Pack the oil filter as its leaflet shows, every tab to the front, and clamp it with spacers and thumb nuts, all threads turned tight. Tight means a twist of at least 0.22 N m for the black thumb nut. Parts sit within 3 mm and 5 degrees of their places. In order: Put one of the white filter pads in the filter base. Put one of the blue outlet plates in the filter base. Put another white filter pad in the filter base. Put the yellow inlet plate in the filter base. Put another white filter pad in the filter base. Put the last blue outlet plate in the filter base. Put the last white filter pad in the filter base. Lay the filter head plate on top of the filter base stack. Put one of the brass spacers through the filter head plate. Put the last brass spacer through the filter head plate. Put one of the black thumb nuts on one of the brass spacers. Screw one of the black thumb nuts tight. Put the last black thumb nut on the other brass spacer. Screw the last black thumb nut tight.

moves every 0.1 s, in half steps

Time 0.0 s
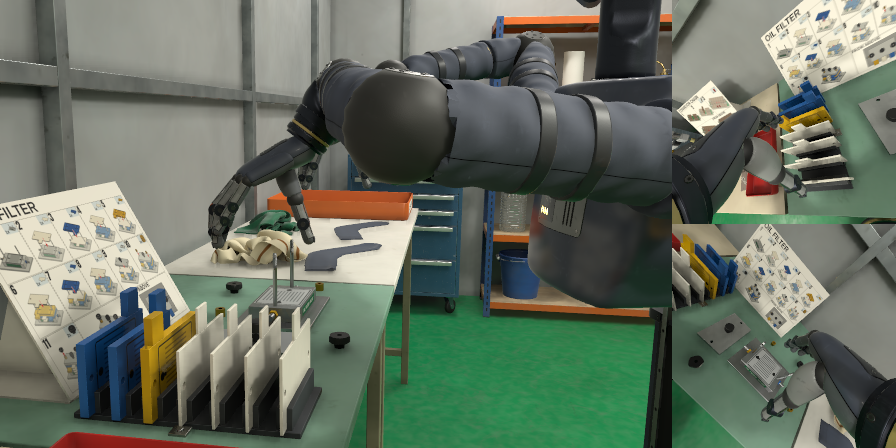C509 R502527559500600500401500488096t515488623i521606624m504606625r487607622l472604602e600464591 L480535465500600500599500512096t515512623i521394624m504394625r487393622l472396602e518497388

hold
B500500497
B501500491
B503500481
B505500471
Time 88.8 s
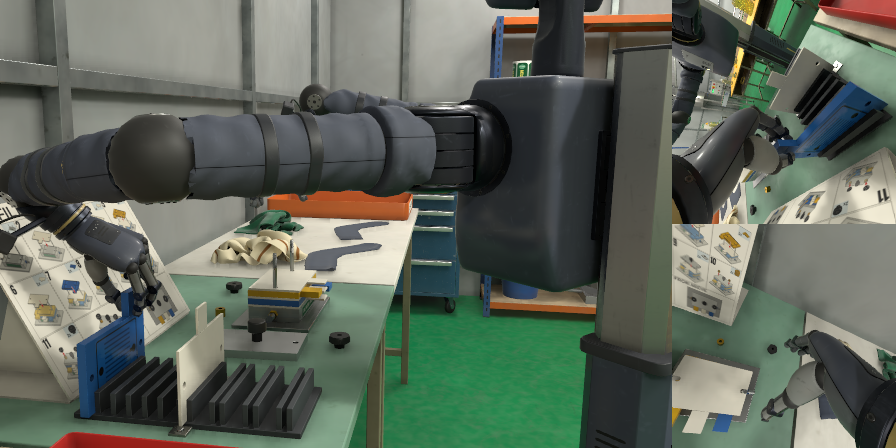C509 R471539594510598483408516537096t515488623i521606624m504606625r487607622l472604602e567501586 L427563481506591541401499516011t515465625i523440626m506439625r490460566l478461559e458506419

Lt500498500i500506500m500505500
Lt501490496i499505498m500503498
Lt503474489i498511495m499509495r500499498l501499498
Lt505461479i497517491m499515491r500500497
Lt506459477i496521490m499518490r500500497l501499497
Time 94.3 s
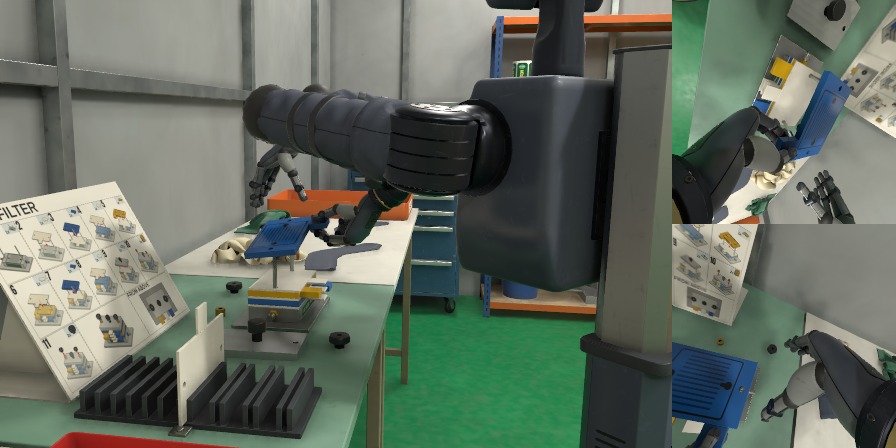C509 R471539594510598483408516537096t515488623i521606624m504606625r487607622l472604602e567501586 L494549575415502552507401514004t521462624i521440626m505447623r490460559l480462554e478495517

L509514511502502511500
L504510505
L503502503
hold
hold
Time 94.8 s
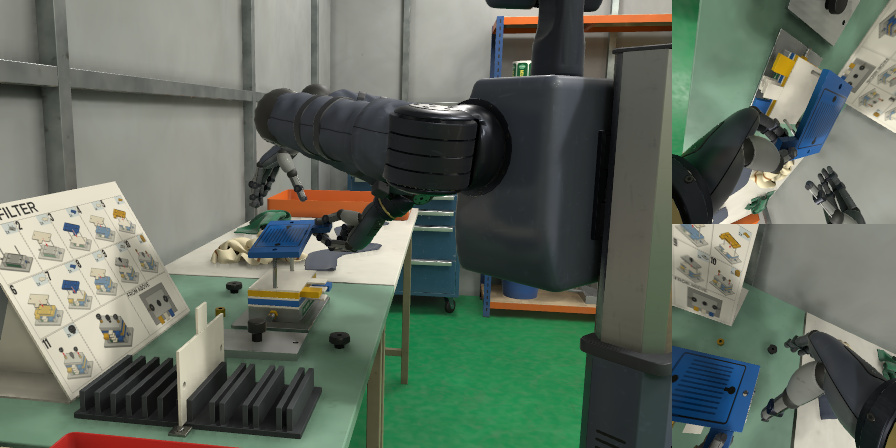C509 R470539594510598483408516536096t515488623i521606624m504606625r487607622l472604602e567501585 L495551576415497552512402514004t522462624i521440626m505446623r490460559l480462554e481496520

L502506506493500504500
L502512509484498509500
L502516509479498510500
L502516509480498507500
L502512509482498507500
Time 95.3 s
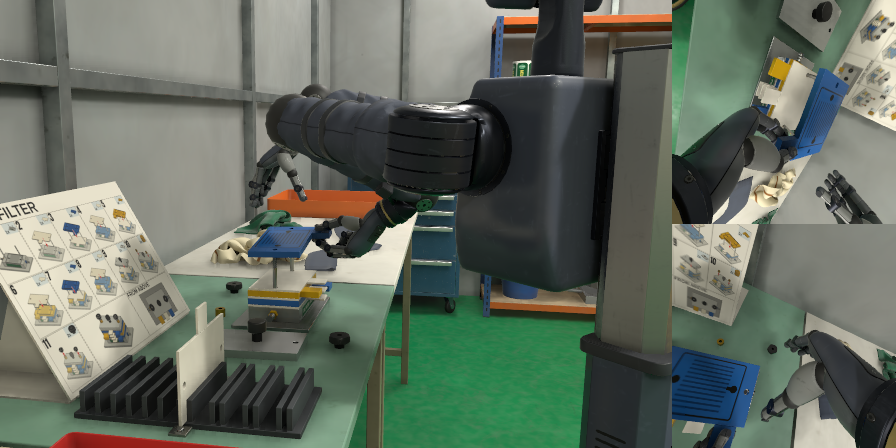C509 R470539594510598483408516537096t515488623i521606624m504606625r487607622l472604602e567501586 L494555577414499551518406529003t522461624i521439626m505446623r490460559l480462554e485498523

L502510509485500507500
L502506506490500503500
L504502505
hold
L504498505500502500500
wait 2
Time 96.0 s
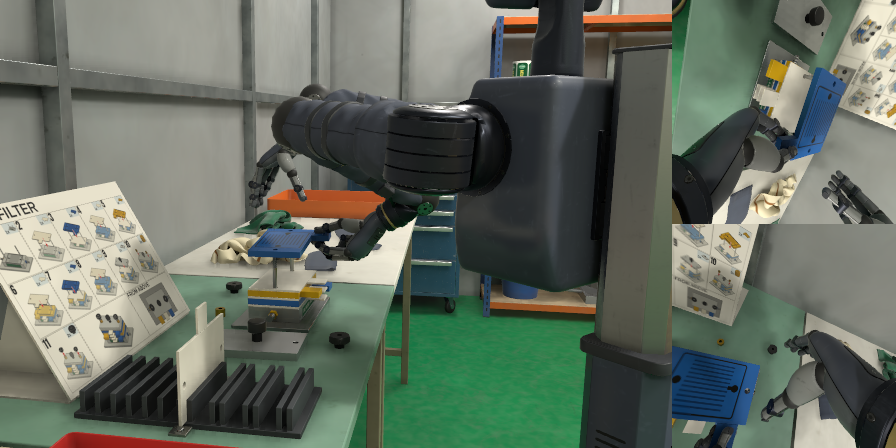C509 R470539594510598483408516537096t515488623i521606624m504606625r487607622l472604602e567501586 L494556578413499550521408534003t523460624i521438626m505446623r490460559l480462554e488499525

hold
L503498503494500500500
L501498502489500502500
L501498502490502503500
L501498502491502502500e501508502
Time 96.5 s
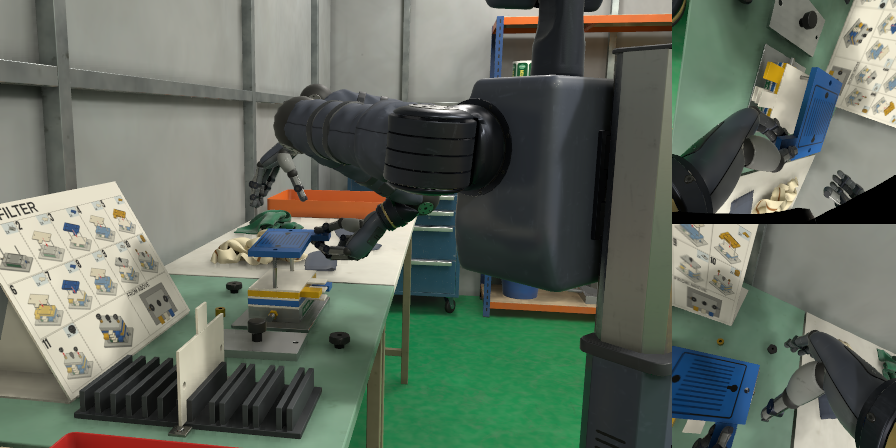C509 R471539594510598483408516537096t515488623i521606624m504606625r487607622l472604602e567501586 L494556578414501550522411539002t523460624i521438626m505447623r490460559l480462554e488499525

hold
hold
hold
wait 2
L503498500493502501500e501508502
L503498500489502502500
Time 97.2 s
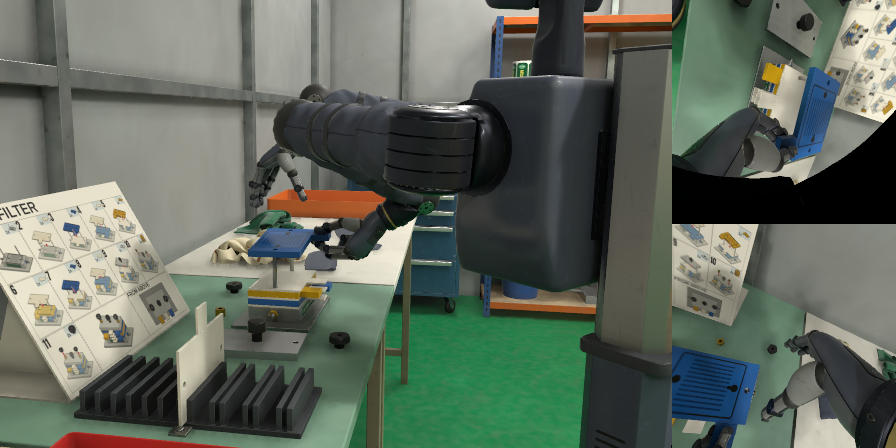C509 R471539594510598483408516537096t515488623i521606624m504606625r487607622l472604602e567501586 L494556578414502550523412542002t524460623i521438626m505447623r490460559l480462554e488501525

L501498502489502502500e496512498
L501498502489502502500
Ll499500500
hold
hold
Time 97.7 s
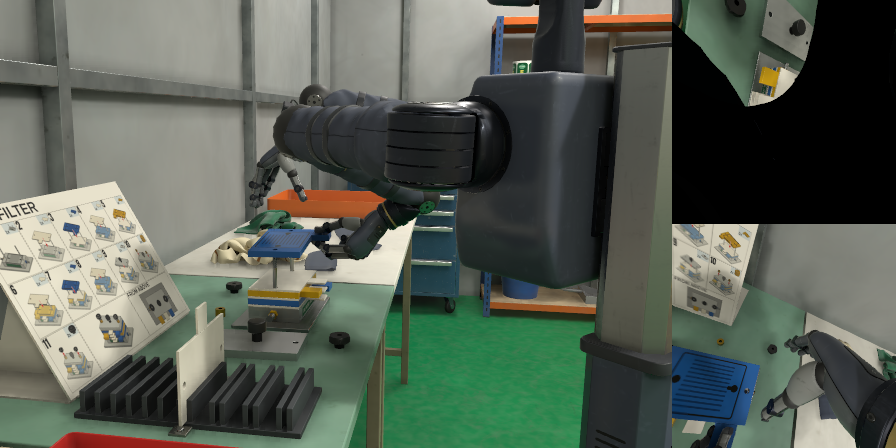C509 R471539594510598483408516537096t515488623i521606624m504606625r487607622l472604602e567501586 L494556578414504551524416548002t525460623i521438626m505448622r490460559l479462554e488502525

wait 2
L501498502494502502500
L501498502490502503500e501512502
L501498502490500503500
L501500502490500503500e501512502
hold
